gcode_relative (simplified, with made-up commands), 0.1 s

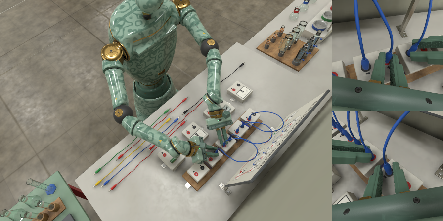R 760 -204 888, 51 65 -57, 79 -61 1, 20. L 757 -138 887, 71 -40 -57, -50 -87 -1, 10. Base. Camera 934 -527 1854, -44 28 -85, 68 73 -11

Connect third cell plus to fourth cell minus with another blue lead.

T1 G91 G1 X0.0 Y0.0 Z0.0 A0.0 B0.0 C0.0 S25.4
T2 G91 G1 X0.0 Y0.0 Z0.0 A0.0 B0.0 C0.0 S25.3
